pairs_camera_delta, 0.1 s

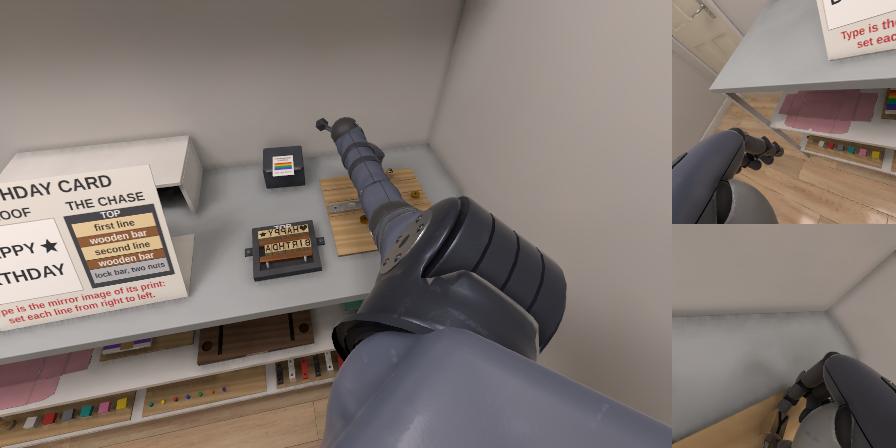R 82 -156 970, 0 66 75, 67 -55 49, 10, tips 15 29 124, 16 65 125, 6 44 69, -10 40 62, -21 40 55. L -600 368 414, 0 67 75, 87 37 -33, 96, tips 15 12 123, 21 -106 124, 4 -106 125, -13 -107 122, -28 -104 102. Base. Head -60 48. Camera 653, 0 -67 -75

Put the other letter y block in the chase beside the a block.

R: position x=+0 y=+0 z=+0 grip=-10 thumb thumb_x=+1 thumb_y=+11 thumb_z=-3 index index_x=+1 index_y=-9 index_z=-2 middle middle_x=+0 middle_y=+0 middle_z=-3 ring ring_x=+0 ring_y=+0 ring_z=-3 little little_x=+0 little_y=+0 little_z=-2 | L: position x=+0 y=+0 z=+0 | base forward=+0 left=+0 turn_left=+0.0 | head pan=+0.1 tilt=+0.0
